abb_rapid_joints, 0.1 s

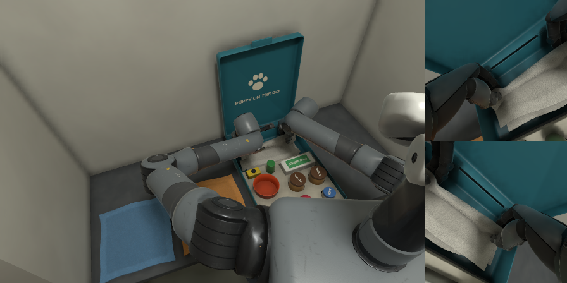R joints 52 7 -50 53 34 -63 23, 662 14 42, -21 -13 -97, 88 40 -24, 1, tips 17 40 122, 25 59 124, 6 57 123, -14 42 57. L joints 46 51 -69 96 40 -68 87, 597 182 50, -20 -13 -97, -89 -39 24, 0, tips 18 -43 121, 25 -61 124, 6 -58 124, -14 -42 56. Torso joints 702. Base. Camera -96 179 930, 64 13 -76, 9 -99 -9
T_ROB_R: MoveAbsJ [52.2,7.5,-49.7,53.0,34.3,-63.4,23.0], vmax, fine, tool0;
T_ROB_R: g_MoveTo 1.1;
T_ROB_R: Set_thumb [17.4,40.2,122.3];
T_ROB_R: Set_index [24.6,58.9,124.3];
T_ROB_R: Set_middle [5.6,56.8,122.9];
T_ROB_R: Set_ring [-13.5,42.5,56.6];
T_ROB_L: MoveAbsJ [45.8,50.7,-69.0,95.7,39.6,-68.2,87.5], vmax, fine, tool0;
T_ROB_L: g_MoveTo 0.1;
T_ROB_L: Set_thumb [17.9,-42.9,121.0];
T_ROB_L: Set_index [24.8,-61.3,124.4];
T_ROB_L: Set_middle [5.6,-57.8,123.8];
T_ROB_L: Set_ring [-13.5,-42.5,56.2];
Set_torso [702.4];
Set_base [0.0,0.0,0.0];

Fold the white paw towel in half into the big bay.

T_ROB_R: MoveAbsJ [53.4,6.5,-49.7,50.6,35.4,-63.5,22.2], vmax, fine, tool0;
T_ROB_R: g_MoveTo 0.0;
T_ROB_R: Set_thumb [19.4,59.3,114.2];
T_ROB_R: Set_index [23.6,47.3,120.2];
T_ROB_R: Set_middle [5.6,49.0,119.1];
T_ROB_R: Set_ring [-13.4,42.5,56.5];
T_ROB_L: MoveAbsJ [46.2,50.3,-69.0,94.9,40.8,-68.7,86.6], vmax, fine, tool0;
T_ROB_L: g_MoveTo 0.0;
T_ROB_L: Set_thumb [19.9,-59.9,113.7];
T_ROB_L: Set_index [23.9,-49.2,120.3];
T_ROB_L: Set_middle [5.6,-47.0,118.5];
T_ROB_L: Set_ring [-13.4,-42.5,56.1];
